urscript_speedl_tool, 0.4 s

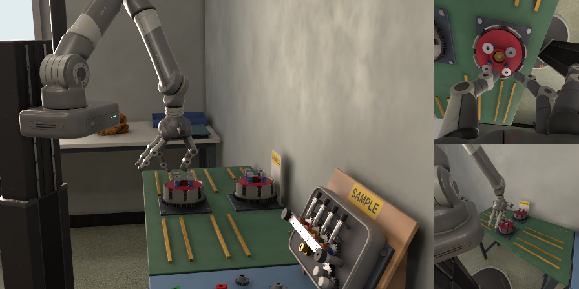R -143 454 1705, 0 100 0, -96 0 -28, 30, tips 0 -28 176, 30 122 159, 0 26 178, -30 122 159. Base. Camera 594, 0 22 98, 100 1 0

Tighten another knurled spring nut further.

speedl(in_tool([0.020, -0.017, -0.002, 0.00, 0.00, -2.22]), a=5)
rq_move(207)
set_thumb([0.000, 0.003, 0.000])
set_index([0.000, 0.003, -0.003])
set_middle([0.000, 0.000, 0.000])
set_ring([0.000, 0.003, -0.003])
set_base([0.000, 0.000, 0.000])
